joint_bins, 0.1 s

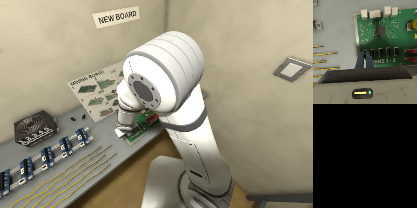R joints -65 25 132 -38 7 51, 265 399 48, 19 24 -95, 77 -63 0, 6. Torso joints 525. Base. Head 11 51. Camera -3 164 695, 62 13 -77, 20 -98 0

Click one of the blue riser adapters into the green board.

128 129 128 123 127 133 1 128 128 128 128 128 128
